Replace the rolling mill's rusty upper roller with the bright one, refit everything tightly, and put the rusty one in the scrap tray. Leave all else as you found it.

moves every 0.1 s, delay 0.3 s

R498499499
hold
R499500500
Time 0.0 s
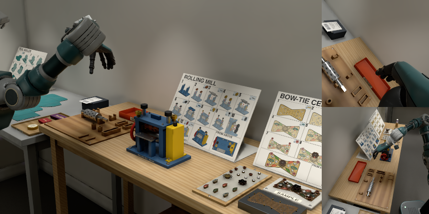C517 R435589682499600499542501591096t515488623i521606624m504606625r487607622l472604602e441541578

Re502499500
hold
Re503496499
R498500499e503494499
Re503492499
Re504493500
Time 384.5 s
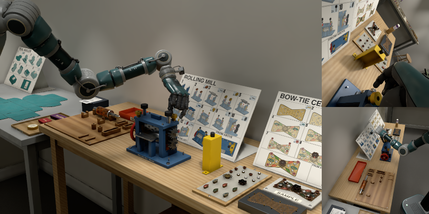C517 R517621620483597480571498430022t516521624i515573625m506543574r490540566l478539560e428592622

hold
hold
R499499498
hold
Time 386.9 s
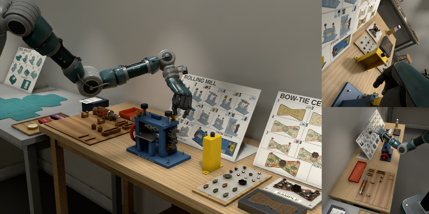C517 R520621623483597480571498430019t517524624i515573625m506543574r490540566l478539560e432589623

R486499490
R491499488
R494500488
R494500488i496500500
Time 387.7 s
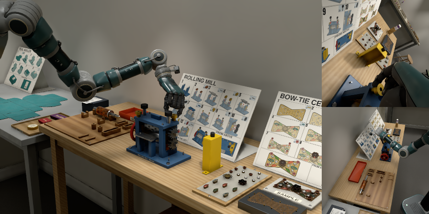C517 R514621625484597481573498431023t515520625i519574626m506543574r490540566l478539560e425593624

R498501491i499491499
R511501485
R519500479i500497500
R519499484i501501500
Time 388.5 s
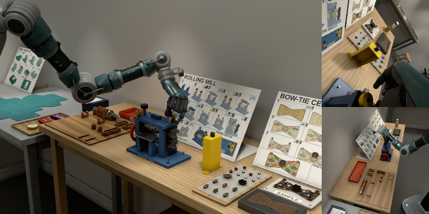C517 R517621613482596481571499430026t513516625i515572625m506543574r490540566l478539560e427594619

R508498504t508509499
R509498500t509512499
R510498498t510515499
R512498500t507518499
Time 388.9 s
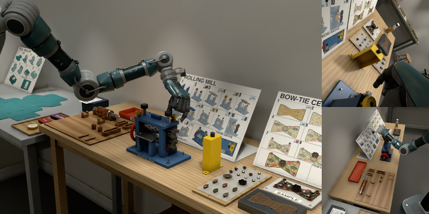C517 R519622615482596480572499430031t509512624i515573625m506543574r490540566l478539560e430592620

R512498505t503519498
R501498512t499514498
R487498518t497498500
R482498519t496492501
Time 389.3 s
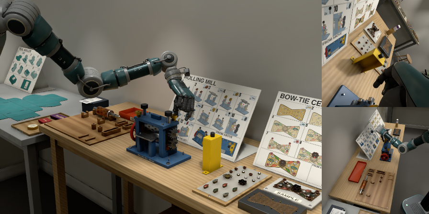C517 R524621616482596480571499430021t520522624i515573625m506543574r490540566l478539560e433589620

R483499515t496492501
R484500512
R483500509
R484499500
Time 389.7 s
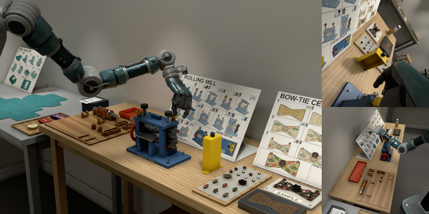C517 R520621623483597480571498430020t517523624i515573625m506543574r490540566l478539560e432589623

R486499490
R491499488
R493500487
R493500487
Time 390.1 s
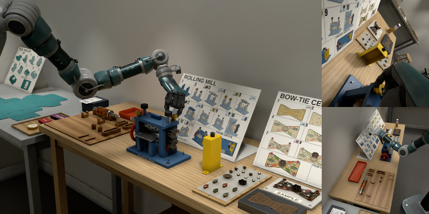C517 R514621626483597481572498430022t515521624i516574625m506543574r490540566l478539560e426591625

R492500487
R489500488
R487500491i496494500
R491500493i497491499
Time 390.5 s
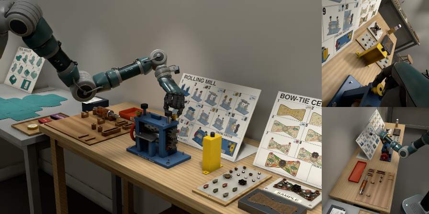C517 R514621624484597481573498431023t515521624i519575626m506543574r490540566l478539560e424593624

R498501491i498491499
R510501484i499494499
R519500479i500498500
R519499484i501501500
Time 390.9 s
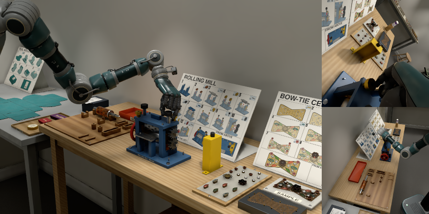C517 R510621619483597481571499430023t515521624i514574625m506543574r490540566l478539560e422595622

R513499494i501502500
R507499502t501502500
R505499505t504506500
R506499505t506508500
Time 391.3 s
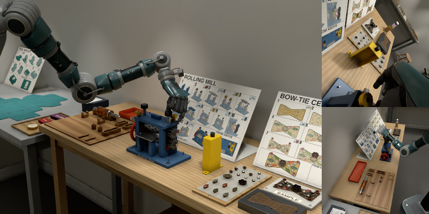C517 R517622613482596481571499430026t513516624i515572625m506543574r490540566l478539560e427594619

R508498504t508509500
R509498501t509512500
R510498498t510515499
R512499500t508518499
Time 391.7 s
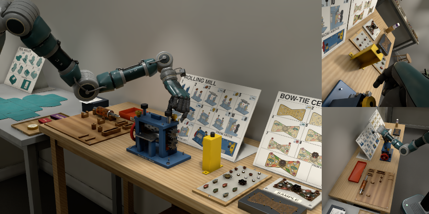C517 R519622615482596480572499430031t509513624i515573625m506543574r490540566l478539560e430592620

R512499504t504519498
R501498512t500514498
R487498517t497499500
R480498512t495493501
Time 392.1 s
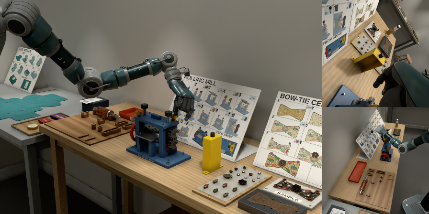C517 R524622617482596480571499430021t520522624i515573625m506543574r490540566l478539560e433589620

R481498501t496492501
R484499492
R488500488
R492500492t499499500
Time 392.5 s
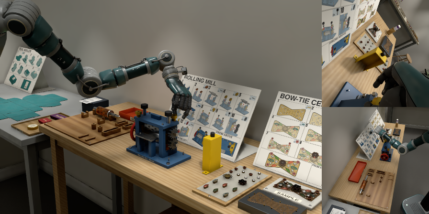C517 R519621622483597481571498430019t517524624i515573625m506543574r490540566l478539560e431589623

Rt499499500
hold
hold
hold
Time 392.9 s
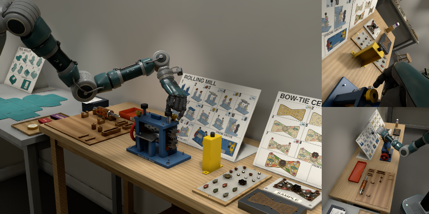C517 R515621618483597481571499430022t515521624i515573625m506543574r490540566l478539560e427593621

hold
R499499489
R500499481
R504499484
R508499494
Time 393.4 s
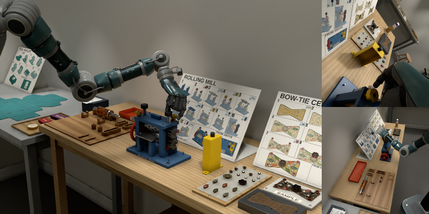C517 R515621619483597481571499430023t515520624i515573625m506543574r490540566l478539560e427593621

R508499502
R506499505t502506500
R506499505t505508500
R508499504t508509499
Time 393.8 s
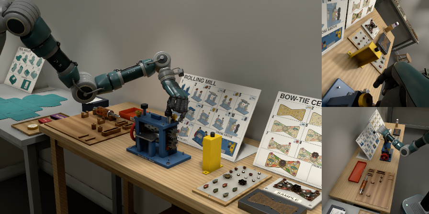C517 R517621613482597481571499430028t513516625i515573625m506543574r490540566l478539560e428593619

R509498500t509511499
R510498497t511514499
R513498500t509518499
R513499505t505521498
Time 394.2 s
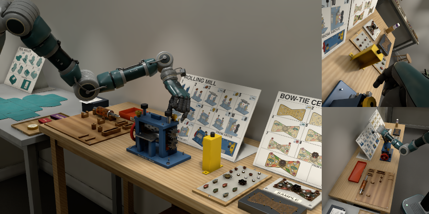C517 R519622616482596480572499430031t509512624i515573625m506543574r490540566l478539560e430592620

R502498512t500516498
R488498518t496500500
R482498519t495492501
R482499515
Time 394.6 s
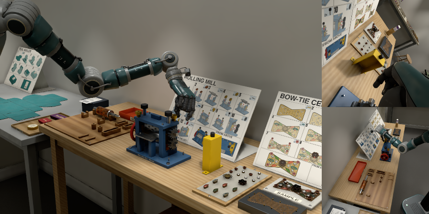C517 R524622617482596480571499430018t520525624i515573625m506543574r490540566l478539560e435588621

R483500512
R484500509t499498500
R484499500
R486499490
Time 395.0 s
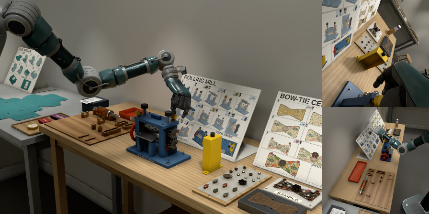C517 R519621624483597480571498430020t516523624i515573625m506543574r490540566l478539560e430589624

R491499488
R494500487
R493500488i497499500
R491500488
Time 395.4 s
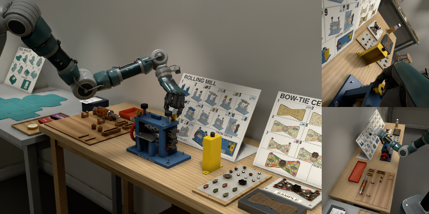C517 R514621626484597481572498431022t515521624i517574625m506543574r490540566l478539560e425592625

R488500489i496497500
R488500493i497492499
R493500494i498490499
R499501491i499490499
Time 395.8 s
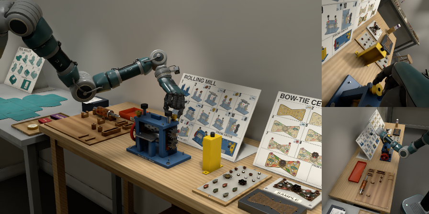C517 R513621623484597481572498431026t515521624i518580626m506543574r490540566l478539560e424594623

R510501484i500491499
R518500479
R518499484i500501500
R513499494i500504500
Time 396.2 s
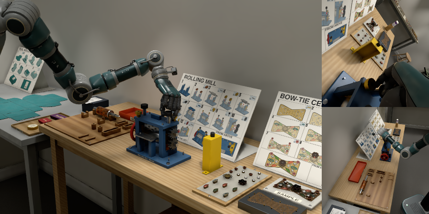C517 R510621619483597481571499430022t515521624i514573625m506543574r490540566l478539560e422595621

R508499503t501501500
R506498506t504505500
R506498505t506507500
R508499503t507509500i500500501
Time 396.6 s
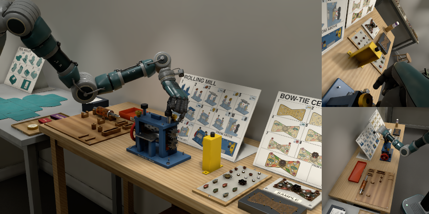C517 R517622613482596481571499430026t512516624i515571625m506543574r490540566l478539560e428593619

R509498499t508511500
R509498497t509514499
R512499499t508517499
R512499505t503519498
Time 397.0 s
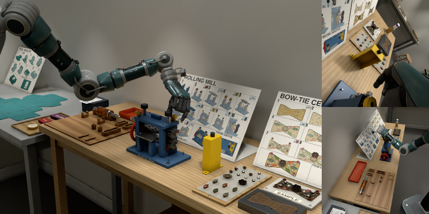C517 R519622616482596480572499430031t510512624i515573625m506543574r490540566l478539560e430592620

R501498512t499516498
R488498519t496500500
R482498519t496493501
R483499515t497492501
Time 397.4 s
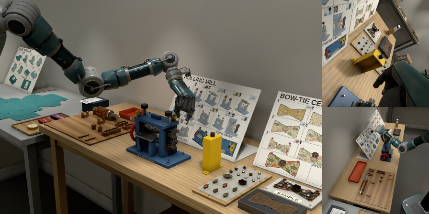C517 R524622617482596481571499430019t520524624i515573626m506543574r490540566l478539560e435588620

R483500512
R484500509t499498500
R484499499
R486499490
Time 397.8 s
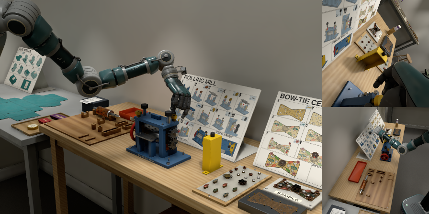C517 R519622624483597480571498430020t516523624i515573626m506543574r490540566l478539560e430589624

R491499488
R493500487
R493500487i498500499
R491500487i497500499
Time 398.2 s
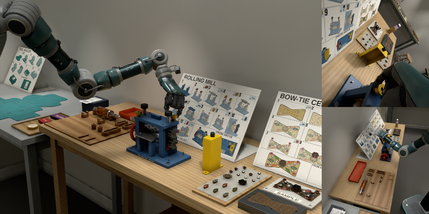C517 R514622626484597481572498431022t515521624i517574626m506543574r490540566l478539560e425592625

R488500488i496499499
R487500492i496493499
R492500494i497490499
R499501492i499491499
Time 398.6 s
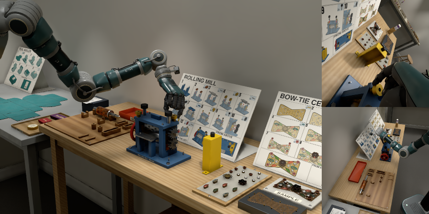C517 R513621623484597481572498431025t515521624i518579626m506543574r490540566l478539560e424594623

R510501493i500494499
R517500496
R513499498
R504499499i500501501
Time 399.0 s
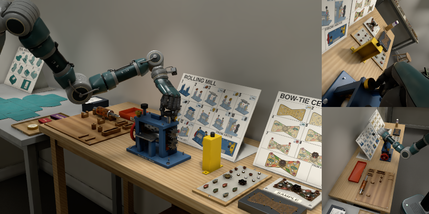C517 R510621619483597481571499430022t515521624i514573625m506543574r490540566l478539560e422595621

Ri501502501
Ri501502501
R498499498
R498500490
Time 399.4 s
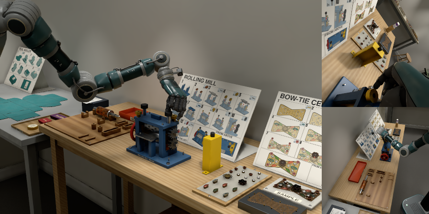C517 R515622618482597481571499430021t515521624i514571625m506543573r490540566l478539560e427593621

R498500483
R502499487
R506499496
R506499503
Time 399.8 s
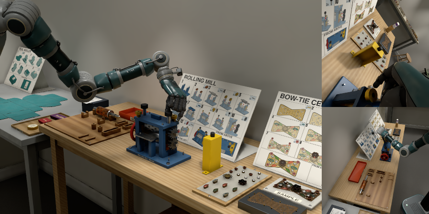C517 R515622617483597481571499430022t515521624i515573626m506543574r490540566l478539560e426594621

R505499504
R504498504t503504500
R504498504t505505500
R502498508t506506500
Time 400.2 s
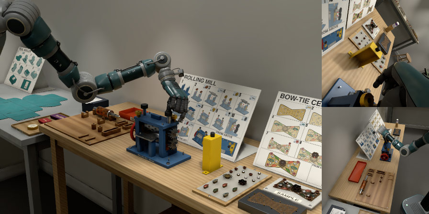C517 R517622614482597481571499430026t512517624i515573626m506543574r490540566l478539560e428593619

R498498510t506508500
R493499506t505508499
R488499498t501503500
R489499488t498498500e495508491
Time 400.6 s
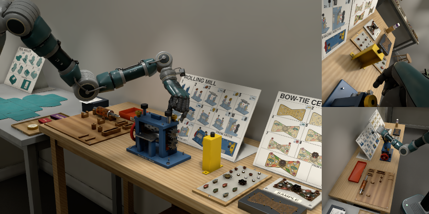C517 R518622617483597481571499430027t513516625i515573626m506543574r490540566l478539560e429592621

R494499482
R502499487
R508499496
R507500503
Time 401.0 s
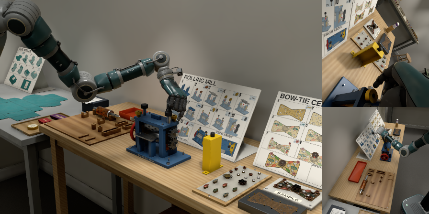C517 R515622617483597480571498430020t517523624i515573626m506543574r490540566l478539560e427594620

R504499505
R504498505t505504500
R504498504
R502499507t506506500
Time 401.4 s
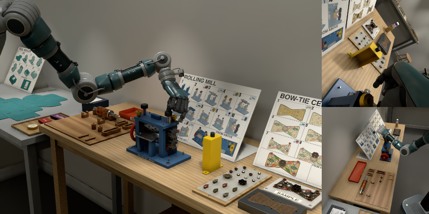C517 R517622614482596480571499430026t511517624i515573626m506543574r490540566l478539560e428594618

R498498510t507507500
R493498506t506508499
R488499498t501503499
R489499488t498499500
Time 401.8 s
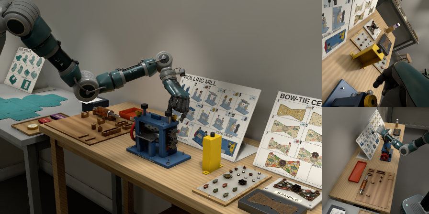C517 R518622617482596480571499430027t513516625i515573626m506543574r490540566l478539560e430592620

R494499482
R502500487t498498501
R508500497t499499500
R507499503
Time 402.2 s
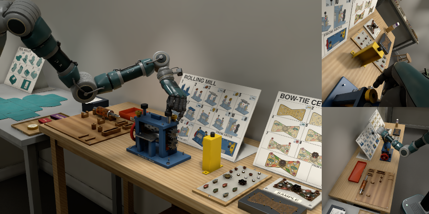C517 R515622617483597481571499430020t517523624i515573626m506543574r490540566l478539560e427594620

R504498504
R504498504
R504499504t505505500
R501499507t506507500
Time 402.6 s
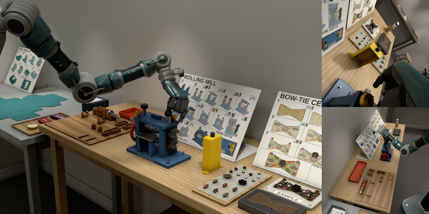C517 R517622614482596481571499430026t511517625i515573626m506543574r490540566l478539560e428594619

R498498510t506508499
R493498507t505508499
R489499500500499500500t501503499
R491499497500492500500t499499500
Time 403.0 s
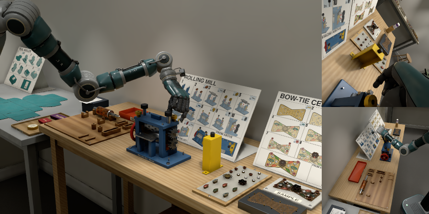C517 R518622617482596481571499430027t513516625i515573626m506543574r490540566l478539560e429592620

R495499498500485500500t498497501
R498499499500482500500
R499499499500482500500
R499499500500481500500t499500500
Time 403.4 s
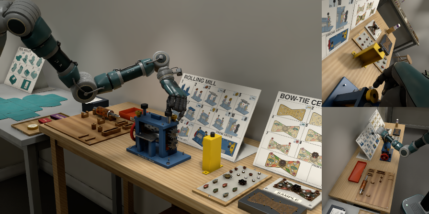C517 R515622618484597480575499433020t517523624i515573626m506543574r490540566l478539560e426594620

R498500500500481500500
R498499499501481500500
R498499499501482501500
R498499499500482500500
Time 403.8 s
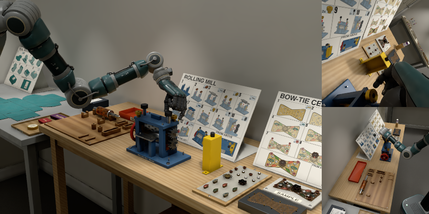C517 R515622618489596476590499456023t516520625i515573626m506543574r490540566l478539560e422599615

R498499499500483500500
R498499499500489500500
hold
hold
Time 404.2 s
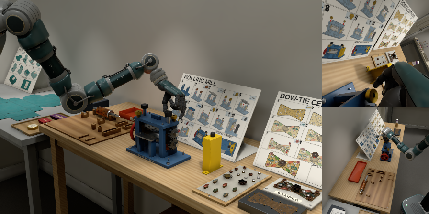C517 R515622618496596474598500482022t515521625i515573626m506543574r490540566l478539560e419602609

Rt500504500i500497500
Rt500506500i500494500
Rt500506500
Rt500505500i500494500
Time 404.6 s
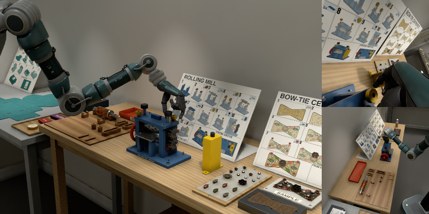C517 R515622618498596473600500492022t515521625i515573626m506543574r490540566l478539560e418603606

Rt500505500i500494500
Rt500500499i500494500
Rt500507498i500493498
Rt502519494i503482493m500500498r500500497l501501498
